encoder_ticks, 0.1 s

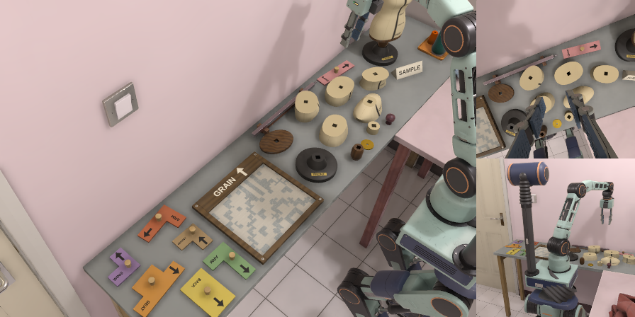R joints 22 24 -4 71 5 78 -19, 546 -225 314, 13 -1 -99, -13 -99 -1, 42. Torso joints 280. Base. Camera 0 973 1284, 40 -48 -78, -76 -65 0
2299,2322,1999,2858,2100,2937,1833,42,280,0,0,2048

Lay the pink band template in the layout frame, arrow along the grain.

2330,2386,1990,2777,2115,2921,1823,42,280,0,0,2048
